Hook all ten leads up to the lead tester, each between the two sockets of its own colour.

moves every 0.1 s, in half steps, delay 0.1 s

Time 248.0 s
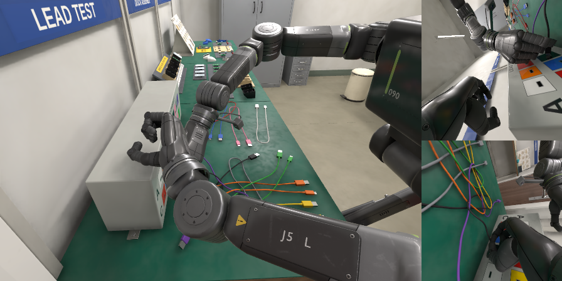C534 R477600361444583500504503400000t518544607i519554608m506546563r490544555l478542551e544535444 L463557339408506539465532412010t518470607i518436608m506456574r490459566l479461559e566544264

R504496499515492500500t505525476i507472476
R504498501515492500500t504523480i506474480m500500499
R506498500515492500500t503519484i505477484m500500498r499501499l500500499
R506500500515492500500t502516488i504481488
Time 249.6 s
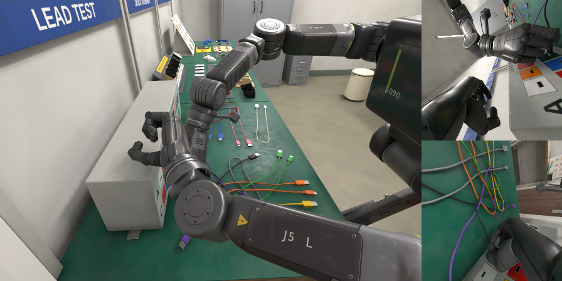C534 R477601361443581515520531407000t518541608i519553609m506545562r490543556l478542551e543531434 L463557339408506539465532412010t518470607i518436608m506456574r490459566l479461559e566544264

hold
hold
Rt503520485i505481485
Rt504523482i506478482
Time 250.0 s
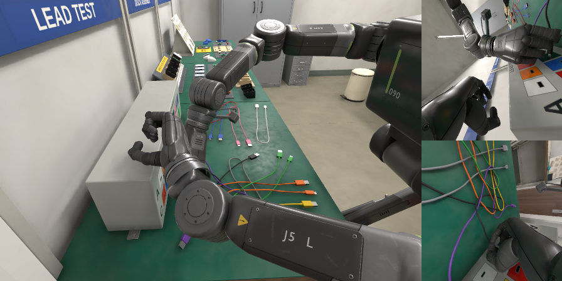C534 R477601361443581514520531407000t518541608i519552609m506545562r490543556l478542551e543532434 L463557339408506539465532412010t518470607i518436608m506456574r490459566l479461559e566544264

Rt504525479i506476479
Rt505527476i507474476
Rt506529472i508473473
Rt506530471i508472472
R501496502
R505496503
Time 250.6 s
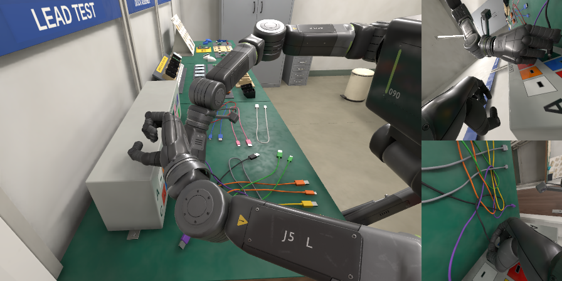C534 R477601361443581514520531407000t518542607i519553608m506545563r490543556l478542551e543532434 L463557339408506539465532412010t518470607i518436608m506456574r490459566l479461559e566544264

R506498505502500501500
R506500506507500502500t506528473i508472474
R504502505509500502500t505525478i507475478m500501499r500501499l500500499
R501500504509500503500t504522482i506478482m500501498r500501498l500501498
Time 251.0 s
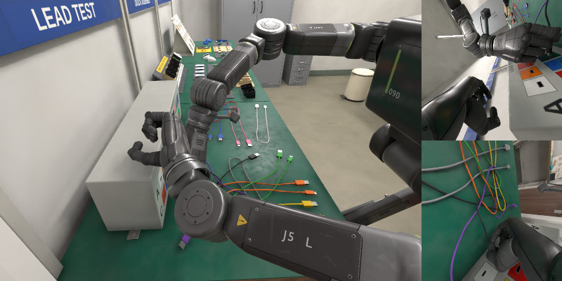C534 R477601361442580517520534408000t518542607i519553608m506545563r490543556l478542551e543531434 L463557339408506539465532412010t518470607i518436608m506456574r490459566l479461559e566544264

R499498502502500501500t503519486i505481486
R499496502493500498500t502516488i504483488l501500500
R497498503482500495500m500500501r500500501
R495498506475500495500l501499501
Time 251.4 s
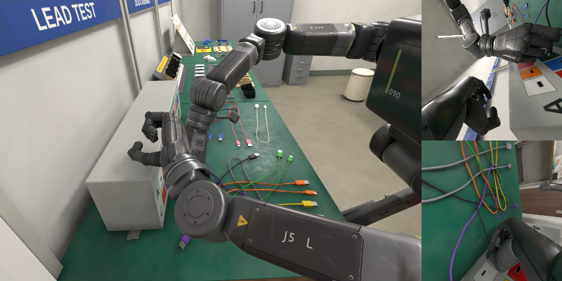C534 R477601361443580517520533408000t518541608i519553609m506546561r490544554l478543549e543531433 L463557339408506539465532412010t518470607i518436608m506456574r490459566l479461559e566544264

R495496504474504495500t502518487i504482487l500499501
R492492502476512497500t503521484i505480484
R490490501481520499500t504524481i506477481l500500501
R487488500490526501500t504526478i506475478e499480496
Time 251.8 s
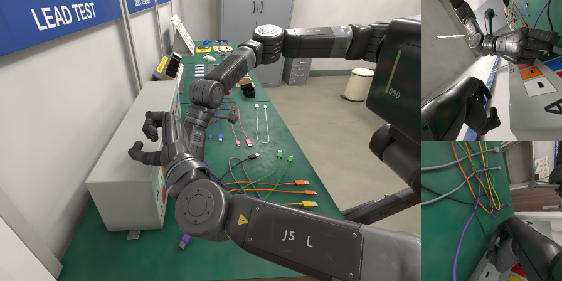C534 R476601361446584506516517403000t518541608i519552609m506546562r490544555l478542550e543536439 L463557339408506539465532412010t518470607i518436608m506456574r490459566l479461559e566544264

R485486498501524502500t505528475i507473475m500499501 L501498502
R483488499513514502500t506530471i508472472
R480492504521506502500
R480494504524502503500t506530472
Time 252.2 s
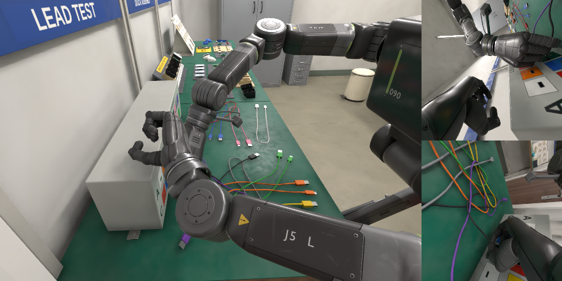C534 R476601360447584515504520402000t518542607i519553608m507545563r490544555l478542551e543532436 L463557339408506539465532412010t518470607i518436608m506456574r490459566l479461559e566544264

R480490508520500502500
R480488510511500503500i508471474
R481486512
R481484508
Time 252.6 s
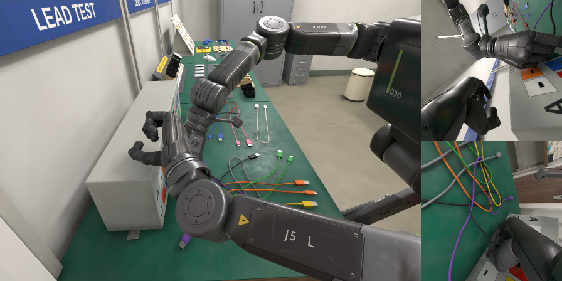C534 R476601361447581524504531405000t518543606i519554607m507545563r490544555l478542551e543530430 L463557339408506539465532412010t518470607i518436608m506456574r490459566l479461559e566544264

hold
R481488506
R485496507
hold
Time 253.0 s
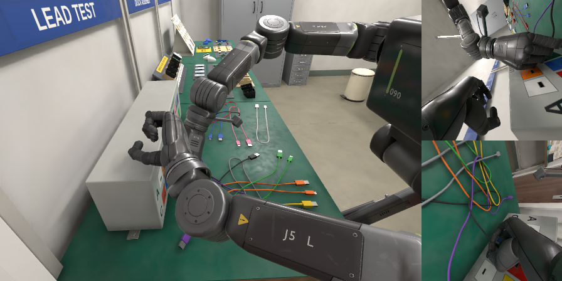C534 R475600361446581524504531405000t518543606i519554607m507545563r490544555l478542551e543529430 L463557339408506539465532412010t518470607i518436608m506456574r490459566l479461559e566544265

L501498502
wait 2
R486492508
R486490508
R485490511
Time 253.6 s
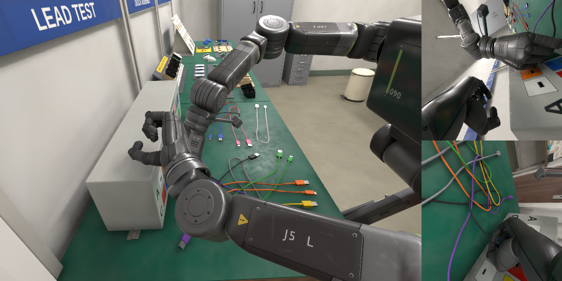C534 R475600361446581524504531405000t518543606i519554607m507545563r490544555l478542551e543530430 L463557339408506539465532412010t518470607i518436608m506456574r490459566l479461559e565544264

R483490512
R481490514
R481492514
hold
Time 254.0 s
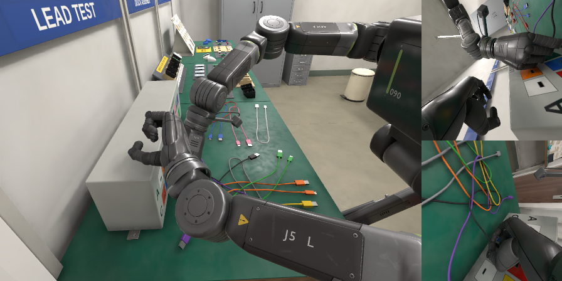C534 R475600361446581524504531405000t518543606i519554607m507545563r490544555l478542551e543530430 L463557339408506539465532412010t518470607i518436608m506456574r490459566l479461559e566544264

R482492510
R481490508
hold
R481490508
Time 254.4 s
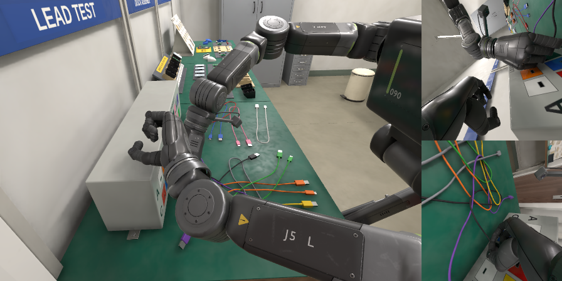C534 R475601361446581524504531405000t518543606i519554607m507545563r490544555l478542551e543530430 L463557339408506539465532412010t518470607i518436608m506456574r490459566l479461559e566544264

hold
hold
R488490508
R492490509
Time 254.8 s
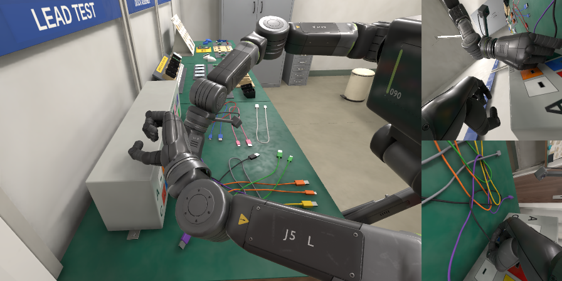C534 R475601361446581524504531405000t518543606i519554607m507545563r490544555l478542550e543530430 L463557339408506539465532412010t518470607i518436608m506456574r490459566l479461559e566544265

R498490509t506528473
R503490510
R507492508
R510494505e501488504
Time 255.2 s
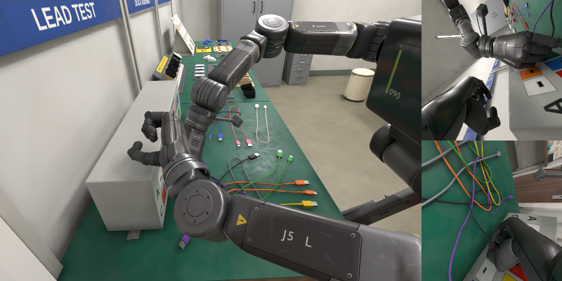C534 R475600361446580524504531405000t518543606i519554607m507545563r490544555l478542551e543529431 L463557339408506539465532412010t518470607i518436608m506456574r490459566l479461559e565544264

R509496502501496496500
R508498500500494494500t505527474i507471475
R506498500500492494500t504524479i506474479m500501499r500500499l500500499
R505498503500492494500t504521483i506477483m500501498r500501498l500501498
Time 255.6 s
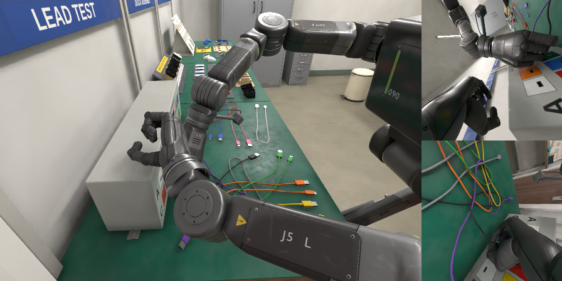C534 R476600362447582523506531405000t518543607i519554608m507545563r490544555l478542551e543528432 L463557339408506539465532412010t518470607i518436608m506456574r490459566l479461559e566544264

R505498503502492493500t502517487i504480487
R506500500502492493500t502515489i504482489r499500500l501500500
R506498500500492494500m500500501
R504498501500492494500t502516488r500500501l501499501
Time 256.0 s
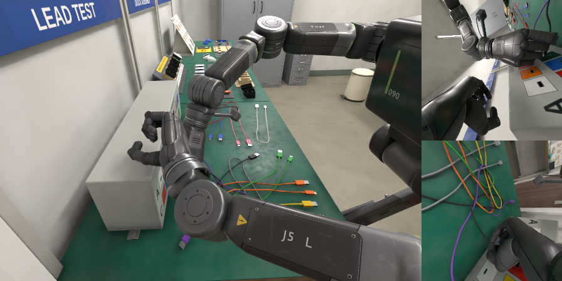C534 R477600362450584521513532406000t518542608i519553609m507546561r490544554l478543549e543530432 L463557339408506539465532412010t518470607i518436608m506456574r490459566l479461559e566544264

R503498503500492494500
R504498501500492494500l500500501
R504498501
hold
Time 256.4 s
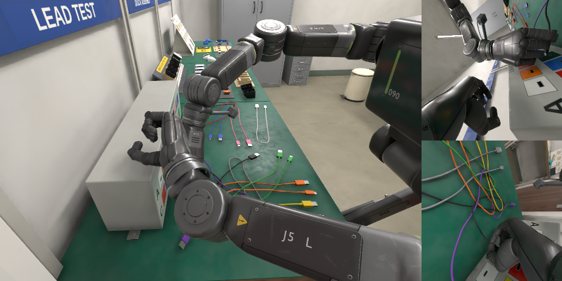C534 R478600361452586519520531407000t518541608i519552609m507546562r490544555l478542550e543532431 L463557339408506539465532412010t518470607i518436608m506456574r490459566l479461559e566544264

hold
hold
hold
hold
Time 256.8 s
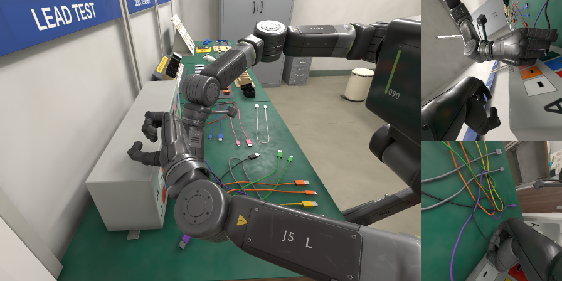C534 R478600361453586518520531407000t518541608i519552609m507546562r490544555l478542550e543532431 L463557339408506539465532412010t518470607i518436608m506456574r490459566l479461559e566544264

hold
hold
hold
R501500504496502499500
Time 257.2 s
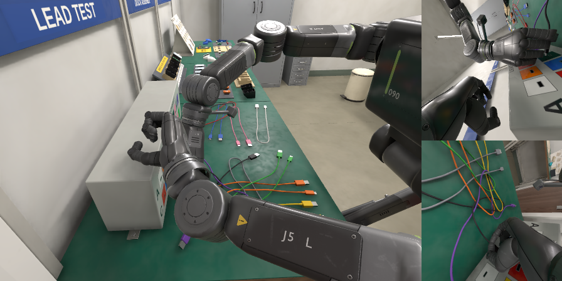C534 R478600361453586518520531407000t518541608i519552609m507546562r490544555l478542550e543532431 L463557339408506539465532412010t518470607i518436608m506456574r490459566l479461559e566544264

R501500504489504499500
R501502504487506498500
R501502504487506498500
R501504504487506498500
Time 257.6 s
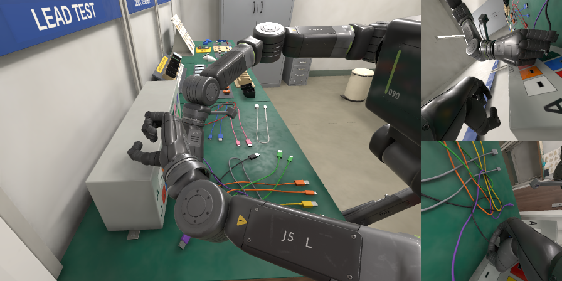C534 R478601361454588514518525405000t518541608i519552609m507546562r490544555l478542550e543533433 L463557339408506539465532412010t518470607i518436608m506456574r490459566l479461559e566544264

R501502504485506500500
R501502502485504500500
R501502504485504500500
R503504503487504498500
